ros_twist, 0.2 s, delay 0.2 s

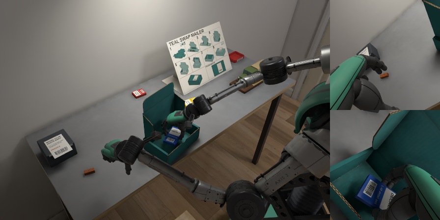R 537 148 66, 1 1 -100, 98 21 1, 50, tips 17 15 125, 24 80 126, 7 80 125, -10 43 56, -22 42 51. L 562 444 162, 9 -3 -100, -96 28 -9, 81, tips 15 1 124, 24 -95 125, 7 -95 125, -10 -40 66, -21 -39 60. Base. Camera 85 839 919, 44 -61 -65, -81 -59 0

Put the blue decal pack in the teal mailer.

right_twist: {linear: {x: 0.004, y: 0.000, z: -0.066}, angular: {x: 0.00, y: 0.00, z: 0.00}}
right_gripper: {position: 0.036}
right_thumb: {thumb_x: 0.000, thumb_y: 0.000, thumb_z: 0.000}
right_index: {index_x: 0.000, index_y: 0.000, index_z: 0.000}
right_middle: {middle_x: 0.000, middle_y: 0.000, middle_z: 0.000}
right_ring: {ring_x: 0.000, ring_y: 0.000, ring_z: 0.000}
right_little: {little_x: 0.000, little_y: 0.000, little_z: 0.000}
left_twist: {linear: {x: 0.000, y: 0.000, z: 0.000}, angular: {x: 0.00, y: 0.00, z: 0.00}}
left_gripper: {position: 0.081}
left_thumb: {thumb_x: 0.000, thumb_y: 0.000, thumb_z: 0.000}
left_index: {index_x: 0.000, index_y: 0.000, index_z: 0.000}
left_middle: {middle_x: 0.000, middle_y: 0.000, middle_z: 0.000}
left_ring: {ring_x: 0.000, ring_y: 0.000, ring_z: 0.000}
left_little: {little_x: 0.000, little_y: 0.000, little_z: 0.000}
cmd_vel: {linear: {x: 0.000, y: 0.000}, angular: {z: 0.00}}
